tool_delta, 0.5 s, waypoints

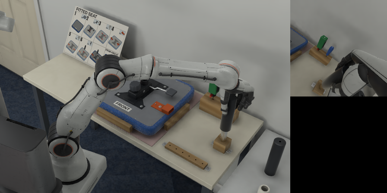R 360 1050 1201, 0 100 0, 62 0 78, 40, tips 22 34 177, 30 96 178, 5 95 178, -18 90 173, -39 95 155. Base. Camera 1298, 0 64 77, 100 0 0

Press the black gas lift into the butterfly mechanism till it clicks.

R500500477500500500485t502530493i499483496m501491497r500499500l500497500 B500500500
